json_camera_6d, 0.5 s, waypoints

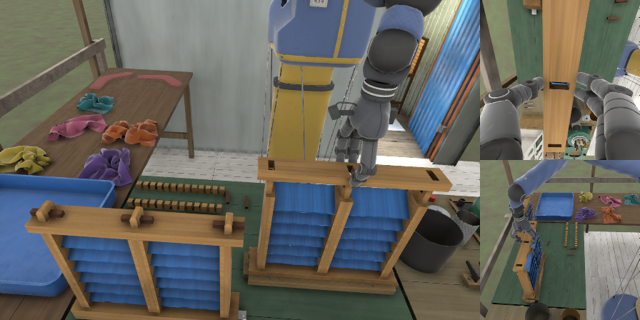R 255 19 666, -4 80 60, 4 -60 80, 54, tips 0 -40 176, 15 37 178, -15 37 178. Base. Camera 1613, 4 -80 -59
{"arm": {"position": [0.255, 0.019, 0.666], "rotation": [-0.998, -0.055, 0.011, 0.042, -0.603, 0.797], "gripper": 0.054, "thumb": [0.000, -0.040, 0.176], "index": [0.015, 0.037, 0.178], "middle": [-0.015, 0.037, 0.178]}, "base": [0.000, 0.000, 0.000]}

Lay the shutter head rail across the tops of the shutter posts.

{"arm": {"position": [0.255, 0.035, 0.677], "rotation": [-0.998, -0.056, 0.011, 0.043, -0.601, 0.798], "gripper": 0.039, "thumb": [0.000, -0.017, 0.170], "index": [0.015, 0.019, 0.174], "middle": [-0.015, 0.019, 0.173]}, "base": [0.000, 0.000, 0.000]}
